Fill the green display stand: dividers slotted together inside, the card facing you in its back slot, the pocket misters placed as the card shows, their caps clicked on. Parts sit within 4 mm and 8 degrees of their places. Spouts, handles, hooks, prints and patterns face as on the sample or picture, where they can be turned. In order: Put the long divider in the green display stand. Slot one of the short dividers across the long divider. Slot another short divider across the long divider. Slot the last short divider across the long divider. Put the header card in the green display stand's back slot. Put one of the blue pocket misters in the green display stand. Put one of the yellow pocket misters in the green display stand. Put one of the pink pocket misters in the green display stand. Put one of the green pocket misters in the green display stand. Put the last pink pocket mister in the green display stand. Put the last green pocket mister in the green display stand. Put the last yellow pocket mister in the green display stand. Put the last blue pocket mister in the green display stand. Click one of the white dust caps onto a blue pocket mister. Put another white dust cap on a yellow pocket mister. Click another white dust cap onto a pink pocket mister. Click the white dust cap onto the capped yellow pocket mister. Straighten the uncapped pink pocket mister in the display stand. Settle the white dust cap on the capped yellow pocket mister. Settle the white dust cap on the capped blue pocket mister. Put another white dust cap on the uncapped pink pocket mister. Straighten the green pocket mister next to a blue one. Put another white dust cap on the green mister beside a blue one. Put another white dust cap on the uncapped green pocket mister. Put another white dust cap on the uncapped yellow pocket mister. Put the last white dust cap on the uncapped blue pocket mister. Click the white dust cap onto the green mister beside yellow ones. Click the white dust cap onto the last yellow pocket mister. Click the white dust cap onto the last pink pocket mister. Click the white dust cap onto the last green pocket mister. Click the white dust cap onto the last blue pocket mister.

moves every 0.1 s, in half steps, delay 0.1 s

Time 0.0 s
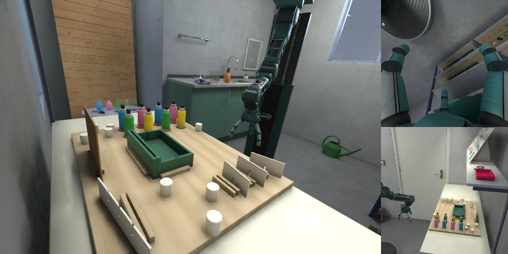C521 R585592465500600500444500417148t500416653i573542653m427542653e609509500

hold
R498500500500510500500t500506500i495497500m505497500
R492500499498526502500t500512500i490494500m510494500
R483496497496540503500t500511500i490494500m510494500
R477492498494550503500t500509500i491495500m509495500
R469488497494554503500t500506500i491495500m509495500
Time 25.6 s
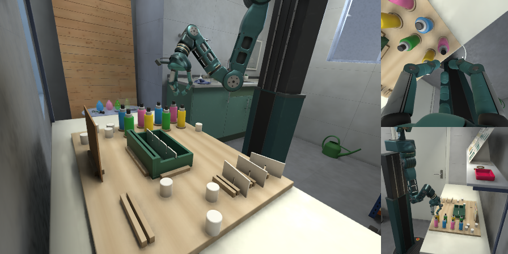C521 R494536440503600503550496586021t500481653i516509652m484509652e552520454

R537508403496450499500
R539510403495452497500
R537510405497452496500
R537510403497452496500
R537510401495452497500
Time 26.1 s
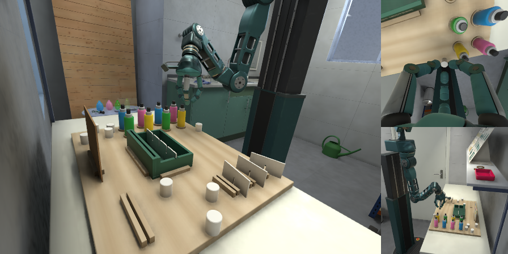C521 R505539413504600503506497600021t500481653i516509652m484509652e552520449

R537508401495454497500
R537508403495454497500
R537508403496454499500
R537508403498456498500
R537508403497458496500
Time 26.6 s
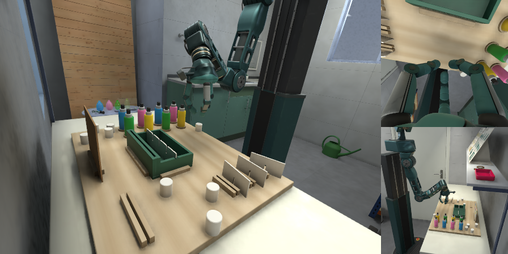C521 R515541387504600503462499593021t500481653i516509652m484509652e547518439

R537508401495460497500
R537510401495462497500
R537510403498462498500
R537514405498464498500
R537520405495466497500
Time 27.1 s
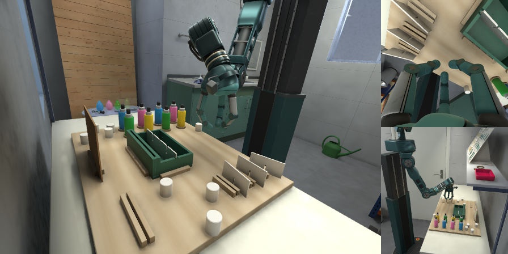C521 R526544360505600504431501573021t500481653i516509652m484509652e543512422

R534532411495470497500
R530542424498474498500
R518544450498480500500
R506540477496488501500
R501524494
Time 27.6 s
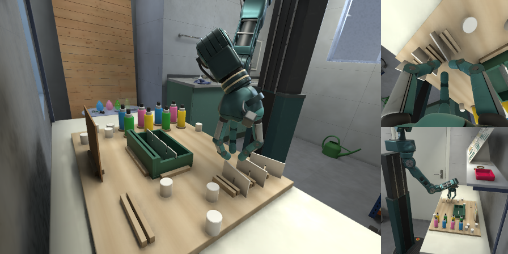C521 R533554343506600504417503556021t500481653i516509652m484509652e543506410

hold
R498500502500500500500
hold
hold
R494508503
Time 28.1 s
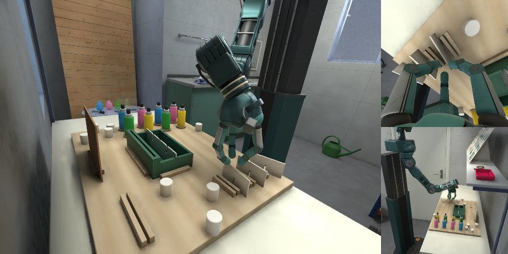C521 R533556343506600503417503555021t500481653i516509652m484509652e543506410

R491518506
R493522505
R496520503
R498512500
R500504500
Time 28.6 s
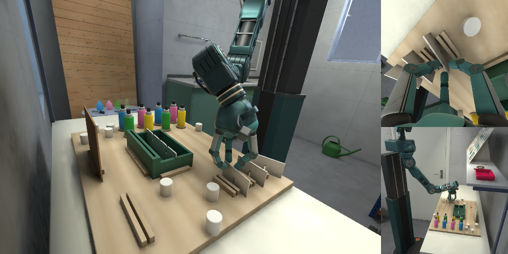C521 R531560344506600503417503556021t500481653i516509652m484509652e542506411

hold
hold
R500500500t500505500i496498501m503498501
R500502500
Rt500506500i496498500m504498500
Rt500506500i494497500m505497500
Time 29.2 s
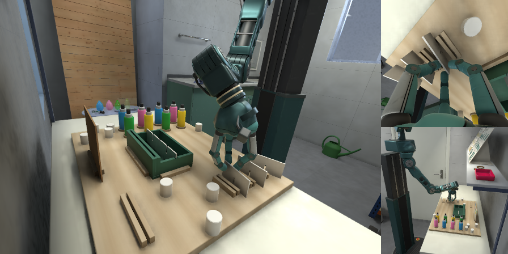C521 R531561344506600503417503556016t500484653i514508653m485508653e542506411

Rt500505500i495497500m505497500
Rt500506500i495497500m505497500
Rt500502499i499499499m506497499
Rt500500499m506496499
Rt500509495i487492492m511494493
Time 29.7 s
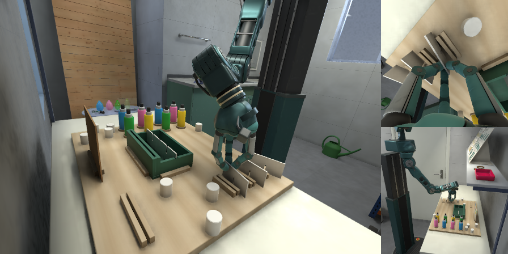C521 R531561344506600503417503556005t500491653i510506654m491505654e542506411

R500498500t500524485i469482476m527484476
R500484500t500535473i457475456m539478456
R498466500500502498500t500536469i456474449m540477451
R491458506500508500500t500535470i456475450m540477452
R482458515500518502500
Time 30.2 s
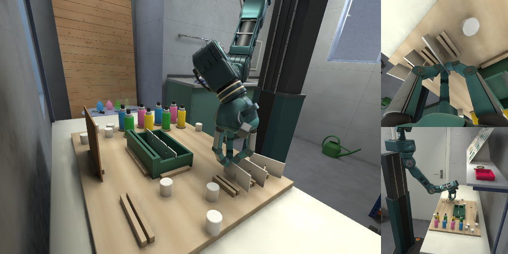C521 R531556344506600503418504557000t500495651i509505652m495503651e542506411

R460460531502532502500t500534471
R440462544502544502500
R435472551502552502500
R437480549502554502500
R439484546505554503500
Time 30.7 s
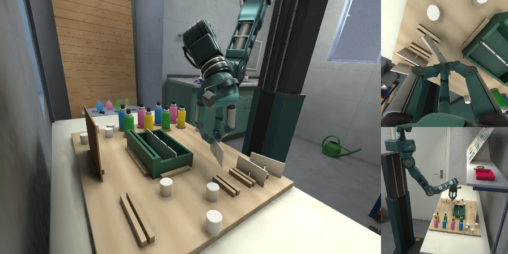C521 R517546354506600502444501583000t500495651i509505652m495503651e540510420

R440484544505554503500
R442484544503552504500
R442486544503552504500
R441486546503554504500
R437486547503554504500
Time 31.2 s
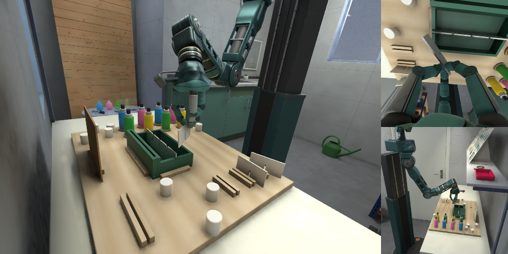C521 R503543365505600502487499599000t500495651i509505652m495503651e538512426

R433488549503552504500
R433494551503550504500
R442508544503542504500
R457522533502530502500
R477526518502516502500
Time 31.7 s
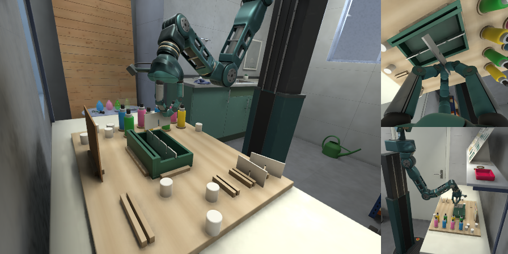C521 R485541378503600502534497594000t500495651i509505652m495503651e535513431

R493520505500506502500
R500510498
R502504498
hold
hold
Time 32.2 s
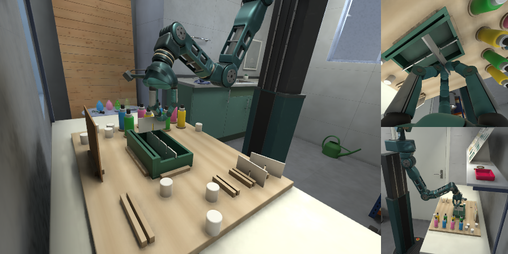C521 R482545381503600502541497591000t500495651i509505652m495503651e536514432

R502502500503502504500
R504508499505504505500
R504512499
R502516500502500502500
R500520498
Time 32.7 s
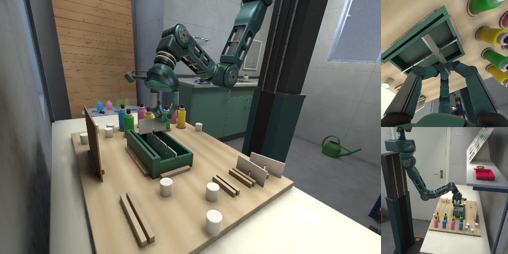C521 R483547381500600504543496590000t500495650i509505652m495503651e538514433

R498522498
R498524500
R500526500m540477453
R500530500
R500532500
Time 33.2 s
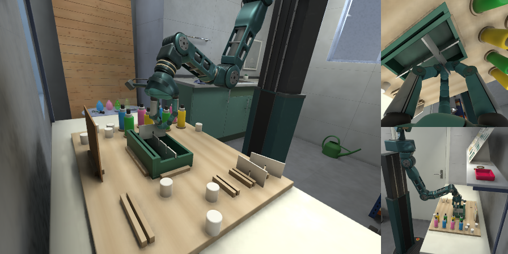C521 R483552381500600505543496590000t500495650i509505652m495503651e539515433

R500532500
R500532500
R498526500
R498522500
R500514500
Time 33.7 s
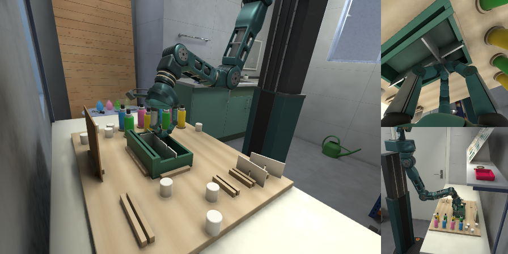C521 R483560380500600504543496590000t500495650i509505652m495503651e540515435

hold
hold
R500508500t500531475i459476457m537479459
R500502502t500515489i475485479m521488481
Rt500495499i498499496m498501497
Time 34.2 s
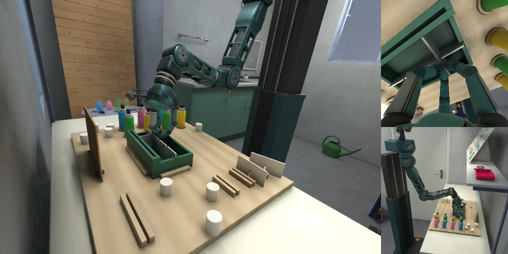C521 R483559380500600505543496590000t500494650i509505652m495503651e540515434

R500502500t500487502i507504500m489506501
Rt500487503i508505501
R500496500t500488503i508505501m489506503
R500484500i504502501
R502470500t500491502i501500500m491505503
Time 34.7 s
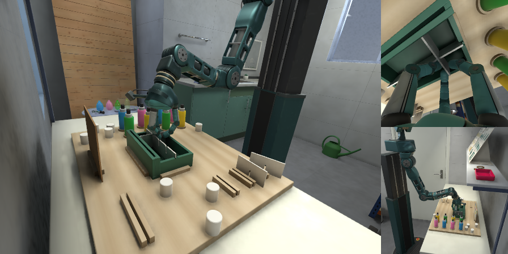C521 R483558380500600505543496590016t500484651i517510652m489506650e540515434

R515464494498492498500t500492502m490506504
R532468485497480496500t500499501i499499500m498501501
R555480475495466497500t500503500m502499500
R572492466493454495500t500504499
R576498466491448495500t500503499
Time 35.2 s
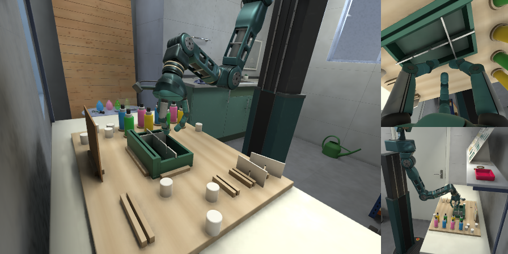C521 R494552375502600501520499598023t500480653i517510652m483510653e542516434

R572500468491446495500
R566500471491446495500
R562500472489448498500
R562502472489448498500
R564500471489448498500
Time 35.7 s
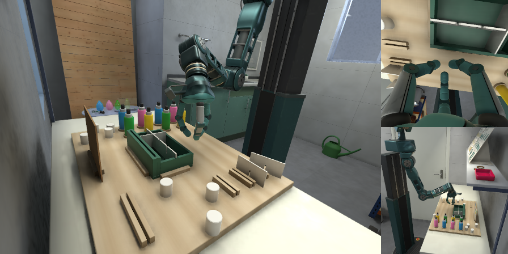C521 R513552367505600494469507595022t500481652i516510652m483510653e546517434

R564500471488448498500
R564500470488446500500
R568500469488448502500
R570500469488448502500
R574504468488450502500
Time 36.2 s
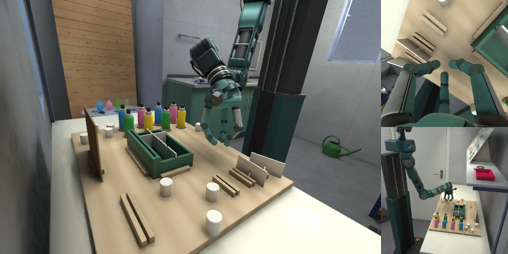C521 R531552358509599486427515567022t500481652i516510652m483510653e548516430

R572508466488456502500
R553516475492468501500
R530522487496480501500
R512516496
R502506500498498498500
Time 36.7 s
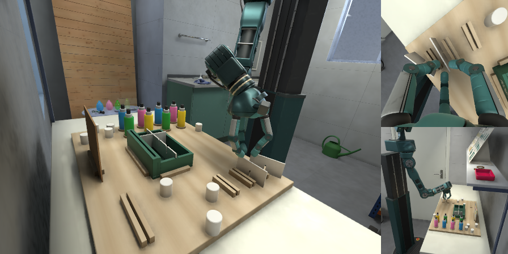C521 R543556352511598483412517544022t500481652i516510652m483510653e550516428

hold
hold
R498508500
R498518500
R500522500
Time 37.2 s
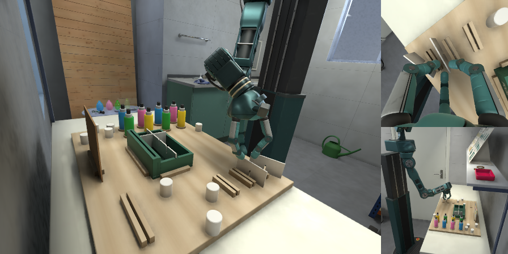C521 R543557352512598482412518544022t500481652i516510652m483510653e550516428

R500520500
R500512502
hold
hold
hold
R500502498t500504500i496498500m504497500
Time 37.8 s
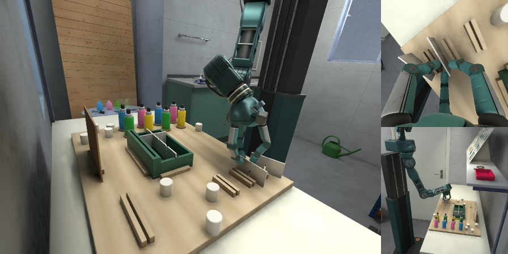C521 R543560352512598482412518544022t500481652i516510652m483510653e551516429

hold
Rt500504500i496498500m505497500
Rt500505500i496498500m505497500
Ri496498500m505497500
Rt500505500i496498500m505497500
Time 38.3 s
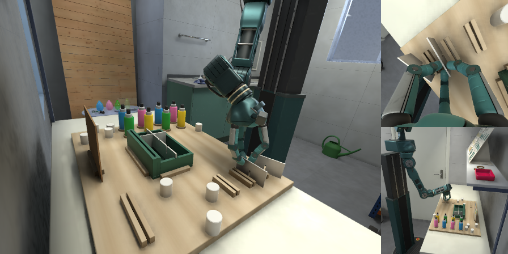C521 R543561352512598482412518544008t500488652i511506653m490506653e551516428

Rt500505500i495497500m505497500
Rt500505500i500500499m501499499
Rt500505500i500500499
R500498500t500508496i488493493m512493493
R500484500t500521485i469482477m529483477
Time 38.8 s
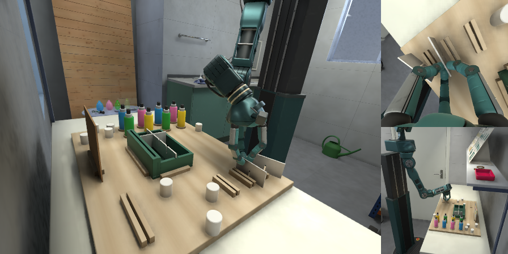C521 R543561352512598482412518544004t500492653i512507653m492505653e551516428

R498466500502502500500t500532473i458476457m541476457
R488456504502512500500t500535469i456475451m542476450
R475456510504522501500
R454460517506536501500t500533471i457475452
R437466522506550501500
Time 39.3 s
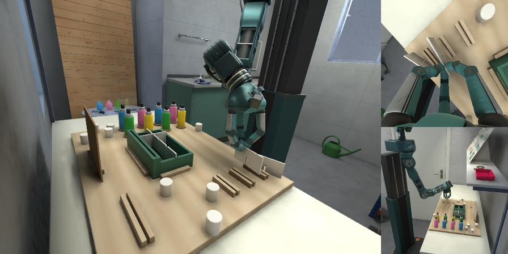C521 R539551354509598483418517555000t500495651i509505652m495503651e550516428

R429474526506556501500
R431480523506556501500
R434484521506556501500
R439486522504554501500
R441486522503554504500
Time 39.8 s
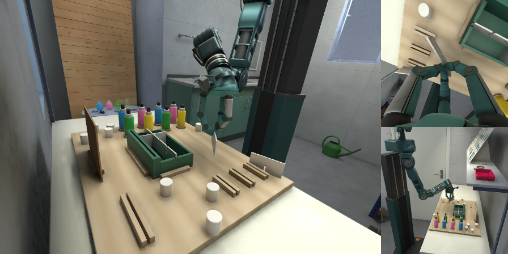C521 R519544361500599487461512591000t500495651i509505652m495503651e548517433

R439486522503556504500
R437484522501556504500
R432484521499556506500
R431488523499556506500
R429492524499554504500
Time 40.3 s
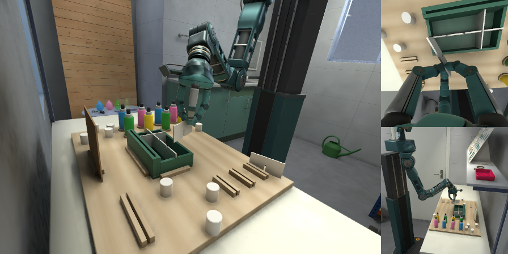C521 R501540367490599489513512598000t500495651i509505652m495503651e546517434

R435506523499546504500
R444520519499538504500
R469526511498522502500
R490522504498508502500
R500512502500502502500
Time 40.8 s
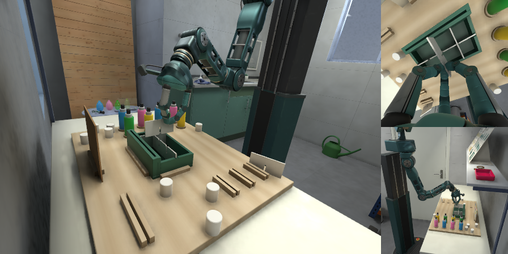C521 R489544371486599491540514590000t500495651i509505652m495503651e545517435

R502504500
hold
hold
R502504500
R502510498
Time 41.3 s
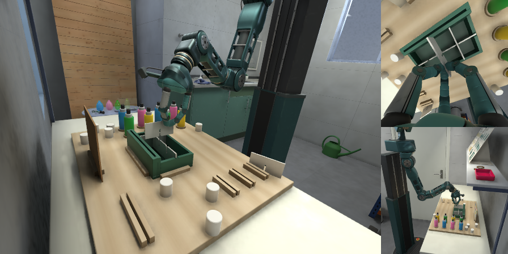C521 R489545371485599492541514590000t500495651i509505652m495503651e546517436

R502516498
R500522498
R498526500
R498528500
R500530500
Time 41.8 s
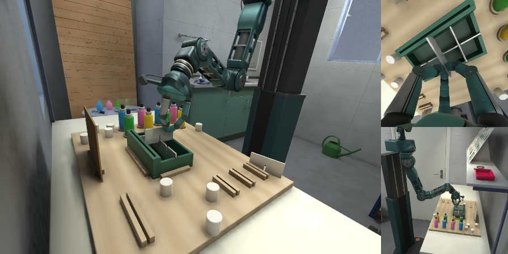C521 R489550371485598492540514590000t500495650i509505652m495503651e547518437

R500532500
R500534500500500500500
R500536500
R500534500
R500526500
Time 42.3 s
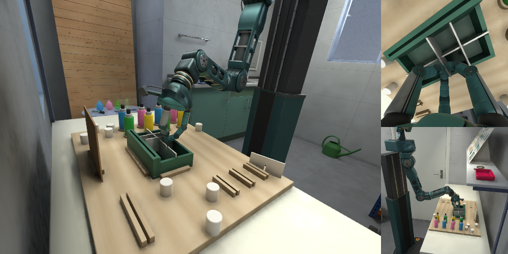C521 R489559371484598491540514590000t500495650i509505652m495503651e549518439

R500514500
Rm541476451
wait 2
R500508500t500519488i474485481m525485480
R500502500t500499500i499500500m501500500
Ri501500500m499500500
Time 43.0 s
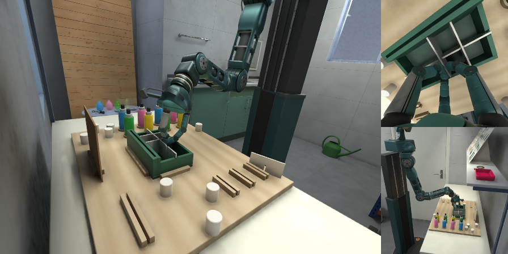C521 R489559371484598491540514590000t500493651i509505652m494503652e549518438

Rt500499500i501500500m499501500
Rt500499499i500500499m499501499
R500498502t500498499i501500499m499501499
R500484502t500491500i506503499m492504500
R502468500500498500500t500489501i507504499m491505500
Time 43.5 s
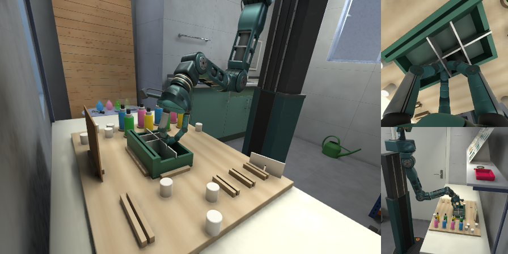C521 R489558371485598492540514590008t500489651i513507652m491505651e549518438

R517464495502486500500t500492501i505503500m492505501
R535470492504474497500t500497501i501501501m496502501
R555482491504460497500
R569492489505450495500
R573498488505446495500
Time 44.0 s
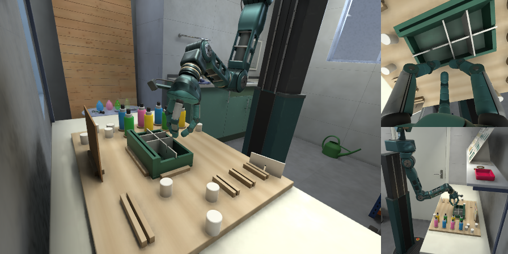C521 R501552369489599491513511599022t500481652i517510653m483510652e550519438

R567498487503444495500
R563500488501444494500
R561500488501444494500
R559500489501444496500
R557500489499444496500
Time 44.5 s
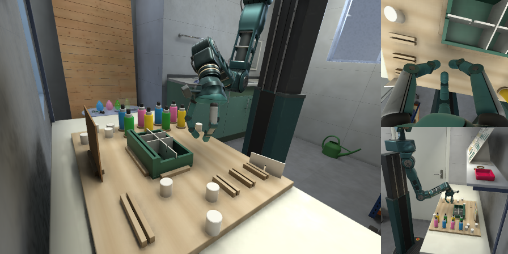C521 R517552366497599490466509594022t500481652i517510653m483510652e551518437

R557500491499444494500
R559500491499444494500
R559500489497444494500
R561502488495446497500
R563502490493446497500
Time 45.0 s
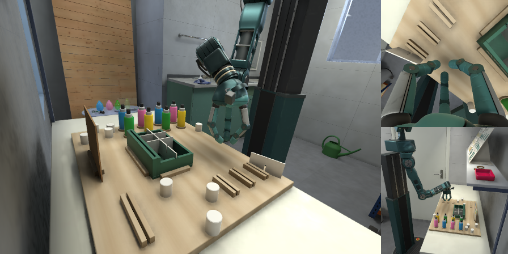C521 R535552362507599488420513559022t500481652i517510653m483510652e550517432

R567500489493444495500
R571502489493446495500
R571508487493450497500
R553518490495464497500
R530522495495478497500
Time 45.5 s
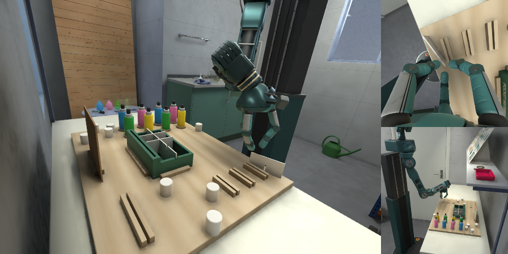C521 R552553359515598488403517518022t500481652i517510653m483510652e552516428

R512516498498490498500
hold
R500500500500500500500
hold
hold
R500508498502500498500
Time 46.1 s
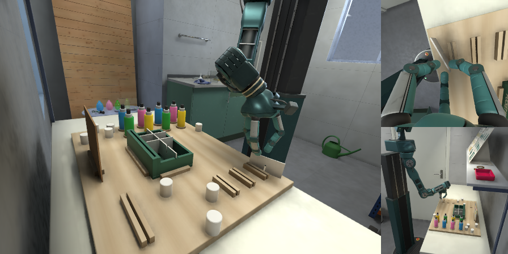C521 R555556359517598488402518511022t500481652i517510653m483510652e553516427

R498518498504500497500
R498522498506502497500
R498520500506502497500
R500512500
hold
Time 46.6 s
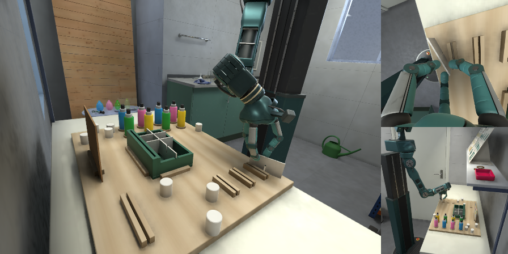C521 R555560359519598491403520512022t500481652i517510653m483510652e552516426

hold
hold
Rt500504500i496497500m504498500
R500502500
Rt500504500i495497500m504497500
Rt500504500i495497500m505497500
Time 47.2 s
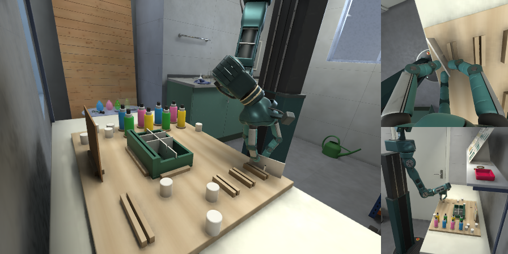C521 R555561359519598491403520512015t500485652i513508653m486508653e552516426

Rt500504500i495497500
Rt500504500i495497500m505497500
Rt500505500i499499499m505497499
Rt500505500m501500499
Rt500506500
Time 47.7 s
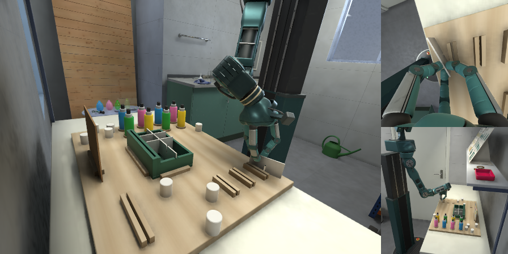C521 R555561359519598491403520512006t500489653i510506654m491505653e552516426

R500498500t500501499i496498498m502499499
R500484500t500514490i478487485m521488486
R498468500t500527479i462479467m536479468
R490460500502510500500t500536470i456475450m542476452
R480460501504522501500t500534472i457475451
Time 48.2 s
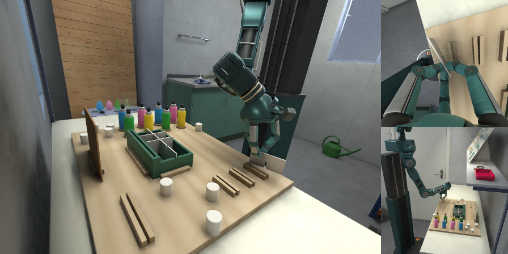C521 R555557359519598491403520512000t500494651i509505652m494503651e552515426

R462464502507536503500t500534471m540477453
R444470503507548505500
R438476504507552505500
R442482503507552505500t500533472
R444488503507554505500i458475452
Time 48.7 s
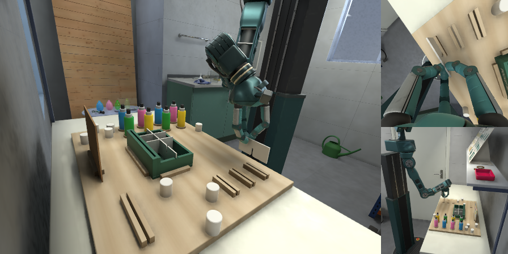C521 R543548359513599491413516547000t500495650i509505652m495503651e550516428

R446492503505554505500
R448492502503552508500
R450490504503552508500
R450490504503554506500
R448492502501554506500
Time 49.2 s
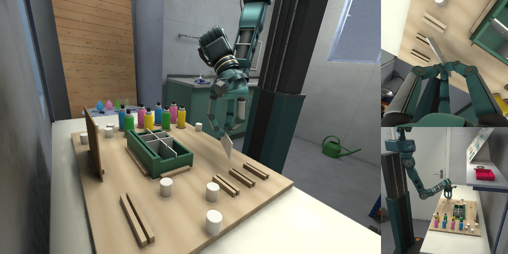C521 R528545360504600491446509584000t500495650i509505652m495503651e549516431

R448492502499552506500
R448492502499552506500
R446492503497552507500
R444490503497554507500
R440490504497554507500
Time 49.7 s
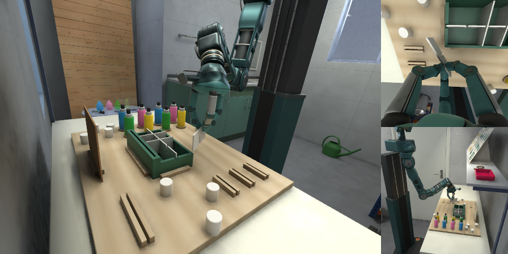C521 R511543361494599491499509600000t500495650i509505652m495503651e548517432

R438492504495552507500
R442502503495544505500
R450510502495536505500
R470516501497522505500
R490518502
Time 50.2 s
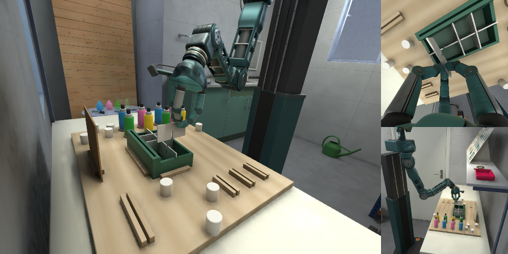C521 R497543362486599491537513592000t500495650i509505652m495503651e547516431

R500512502
R500504500500500500500
R500500500
hold
hold
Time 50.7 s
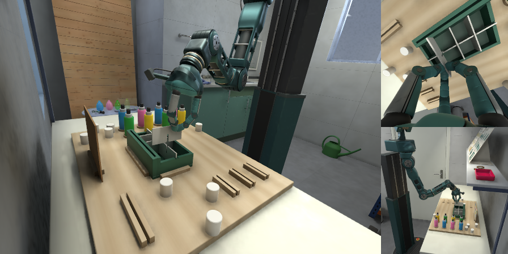C521 R495545362485599491541514590000t500495650i509505652m495503651e547516432

R502506498502502500500
R502512498
R500516498
R500520498
R500526498
